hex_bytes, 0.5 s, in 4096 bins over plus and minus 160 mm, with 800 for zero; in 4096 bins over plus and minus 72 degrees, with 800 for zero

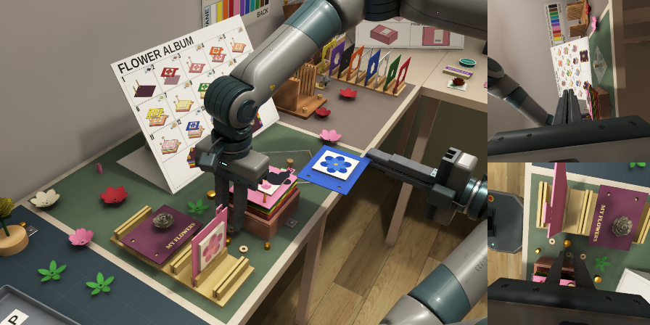R -10 599 624, 0 100 0, -84 0 54, 24. L 258 482 680, -79 0 62, 0 100 0, 1. Base. Camera 631, 1 59 81, 100 -2 0

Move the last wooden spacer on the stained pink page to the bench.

73B8304357FD804801D07800800800800800800F9A800800800
